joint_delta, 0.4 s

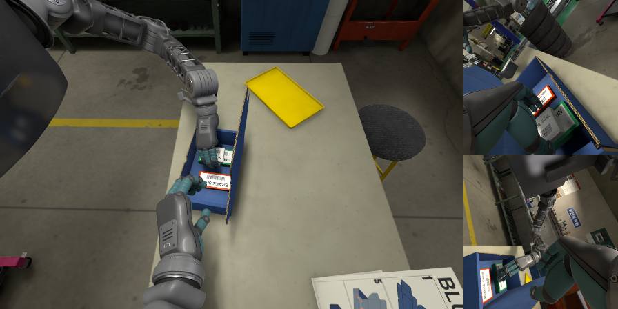R joints 40 45 -30 102 121 -80 -96, 479 -127 257, 24 63 -74, -60 70 39, 34, tips 15 22 124, 20 71 125, 4 72 125, -12 72 121. L joints 27 45 -45 116 66 -63 -47, 445 103 52, 26 0 -97, 1 100 0, 68, tips 15 -5 124, 21 -88 126, 4 -88 126, -12 -88 121. Torso joints 319. Base. Camera 569 -244 667, -9 49 -87, 99 15 -2

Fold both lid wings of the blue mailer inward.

R520481489471495480488499t500499500i500500500m500500500r500500500 L531544561544610461476499t500500500i500500500m500499500r500500500 B500500500
